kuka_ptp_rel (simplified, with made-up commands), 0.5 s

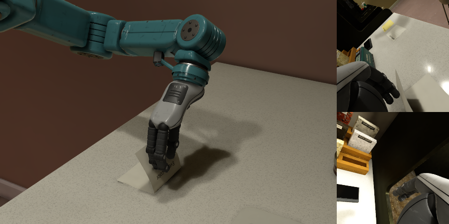R joints 113 5 -95 95 -110 86 -88, 483 52 214, 0 0 -100, 100 0 0, 96, tips 15 -12 123, 21 106 124, 4 106 125. L joints -46 42 66 111 101 -89 -68, 202 505 49, 1 -1 -100, -67 74 -1, 28, tips 15 -26 124, 21 -68 125, 4 -68 125. Torso joints 343. Camera 855 221 470, -83 36 -42, 39 92 3

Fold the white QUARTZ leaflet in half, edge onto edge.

R: PTP_REL {A1 0.01, A2 0.03, A3 0.01, A4 0.06, A5 0.00, A6 0.02, A7 0.03}
L: PTP_REL {A1 1.07, A2 0.09, A3 -4.03, A4 -3.06, A5 -0.95, A6 0.43, A7 -5.76}
L: GRIP(31.1)
L: SET_thumb({thumb_x -0.2, thumb_y 1.7, thumb_z 0.0})
L: SET_index({index_x 0.0, index_y -0.9, index_z 0.0})
L: SET_middle({middle_x 0.0, middle_y -2.2, middle_z -0.1})
